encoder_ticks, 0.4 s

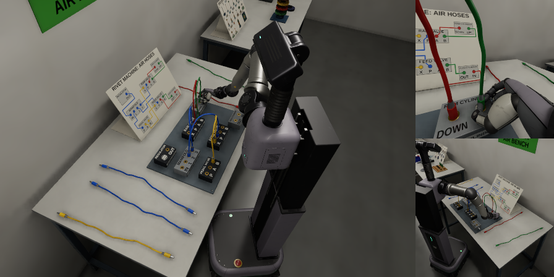R joints 39 116 69 106 105 -38 -120, 253 -536 49, 70 25 -67, 36 -93 3, 3, tips 19 27 91, 15 48 91, 5 38 52, -8 37 46. Torso joints 825. Base. Camera 358 656 1118, -9 -65 -76, -100 9 4
2495,3366,2832,3253,3241,1612,681,3,19,27,91,15,48,91,5,38,52,-8,37,46,825,0,0,2048

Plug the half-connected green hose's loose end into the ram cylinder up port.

2492,3385,2812,3246,3191,1597,727,10,19,22,91,15,53,91,5,38,51,-8,37,47,825,0,0,2048
